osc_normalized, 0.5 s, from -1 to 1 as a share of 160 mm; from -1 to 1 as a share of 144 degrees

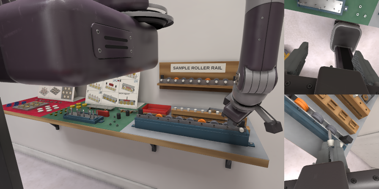R 373 -388 101, 66 5 -75, 61 -62 49, 12. L 331 253 311, 0 0 -100, 0 -100 0, 94. Base. Camera -197 -317 326, 88 40 -24, 41 -91 -4

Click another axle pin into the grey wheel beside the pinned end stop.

[-0.029, 0.079, -0.215, 0.184, 0.029, -0.250, 1.00, 0.001, -0.001, 0.000, 0.000, 0.000, 0.000, -1.00, 0.000, 0.000, 0.000]
